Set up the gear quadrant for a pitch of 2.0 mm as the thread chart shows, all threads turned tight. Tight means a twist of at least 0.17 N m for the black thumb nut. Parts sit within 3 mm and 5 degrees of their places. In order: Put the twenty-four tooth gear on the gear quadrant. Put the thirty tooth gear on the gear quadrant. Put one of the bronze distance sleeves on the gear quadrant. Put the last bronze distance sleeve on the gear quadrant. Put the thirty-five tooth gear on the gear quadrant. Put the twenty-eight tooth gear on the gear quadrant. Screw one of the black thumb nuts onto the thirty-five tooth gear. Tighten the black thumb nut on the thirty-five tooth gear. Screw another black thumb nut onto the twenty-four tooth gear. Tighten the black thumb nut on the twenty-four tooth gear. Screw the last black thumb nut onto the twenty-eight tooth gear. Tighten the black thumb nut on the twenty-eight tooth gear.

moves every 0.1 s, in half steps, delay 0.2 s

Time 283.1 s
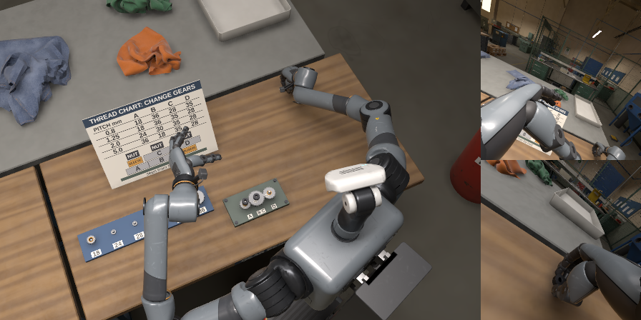C563 R549927548500600500470500595016t517531623i525564624m506562624r487540560e609843459 L474808415554546571578504438096t517513622i529394623m506393625r482393621e455840295

R494452490506494501500e535470507
R483452471514486503500
R472456454521480507500r500501499
R469464443527480509500
R470472441529480509500
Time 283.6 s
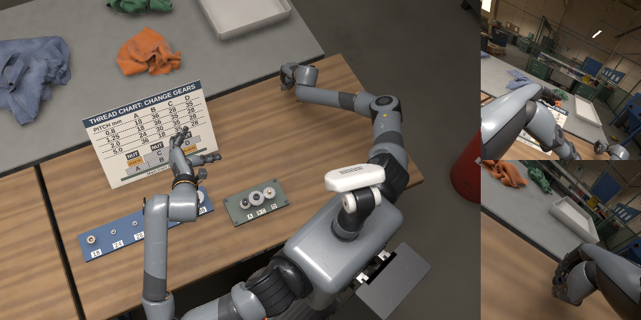C563 R547918545499600506465494593016t517531623i525564624m506561624r487541558e616838460 L474808415554546571578504438096t517513622i529394623m506393625r482393621e455840295

R471478441528478511500r500501499
R473482442528478511500
R477484443527480509500
R481488446525484508500
R490494467515490506500
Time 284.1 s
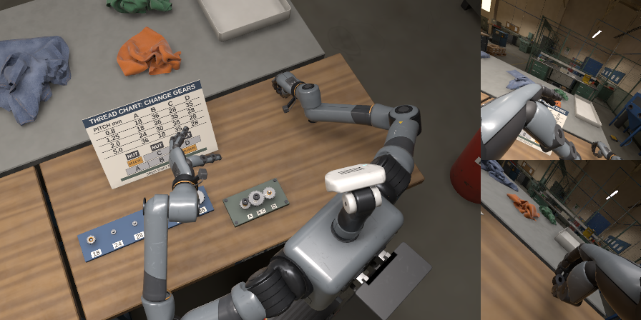C563 R539910531487595530450468580016t517531623i525564624m506561624r486543557e630842452 L474808415554546571578504438096t517513622i529394623m506393625r482393621e455840295

R497500489
hold
hold
hold
hold
